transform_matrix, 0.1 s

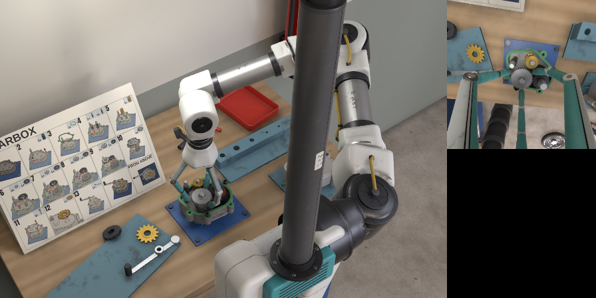R 439 -85 99, 0 0 -100, -35 -94 0, 57, tips 0 -35 200, 30 18 199, -30 18 199. Base. Camera -408 406 1342, 56 -37 -74, -54 -84 1
matrix: 0.936 -0.352 0.001 0.439 -0.352 -0.936 -0.001 -0.085 0.001 0.001 -1.000 0.099; gripper: 0.057; thumb: 0.000 -0.035 0.200; index: 0.030 0.018 0.199; middle: -0.030 0.018 0.199
base: 0.000 0.000 0.000

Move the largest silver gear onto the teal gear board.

matrix: 0.936 -0.352 0.002 0.439 -0.352 -0.936 0.000 -0.085 0.002 -0.001 -1.000 0.098; gripper: 0.056; thumb: 0.000 -0.033 0.200; index: 0.029 0.017 0.199; middle: -0.029 0.017 0.199
